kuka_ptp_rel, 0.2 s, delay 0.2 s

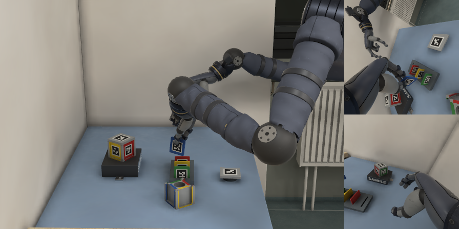R joints 15 23 -32 110 31 -53 31, 514 -32 151, 7 49 -87, 95 24 21, 63, tips 15 8 124, 23 86 125, 6 86 125, -10 40 66, -21 39 60. L joints 10 45 -20 113 72 -66 -73, 455 204 136, 39 -2 -92, 6 100 0, 0, tips 15 -40 124, 24 -54 125, 6 -54 125, -10 -42 56, -22 -41 51. Torso joints 874. Camera -88 1504 718, 37 -86 -34, -92 -39 -1

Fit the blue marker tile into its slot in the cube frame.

R: PTP_REL {A1 -0.06, A2 0.01, A3 -0.02, A4 -0.13, A5 0.02, A6 0.18, A7 -0.08}
R: GRIP(63.1)
L: PTP_REL {A1 -1.40, A2 3.11, A3 3.14, A4 -7.05, A5 9.38, A6 -6.96, A7 -19.23}
L: GRIP(0.2)
SET_torso({t1 1.0})
